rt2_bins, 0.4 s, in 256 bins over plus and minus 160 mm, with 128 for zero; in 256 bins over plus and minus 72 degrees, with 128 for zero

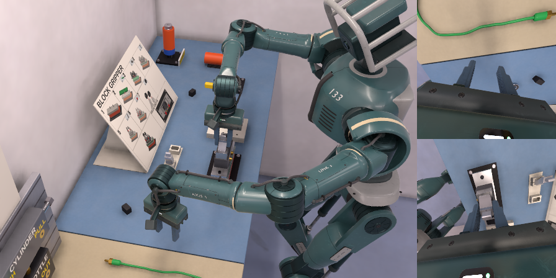R 420 17 167, 0 0 -100, 98 -22 0, 26. L 581 299 90, -1 0 -100, 83 -56 -1, 46. Base. Camera 498 1096 1161, -2 -74 -67, -100 2 2

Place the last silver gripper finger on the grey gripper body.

0 128 128 136 128 128 128 171 128 128 128 128 128 128 149 128 128 128
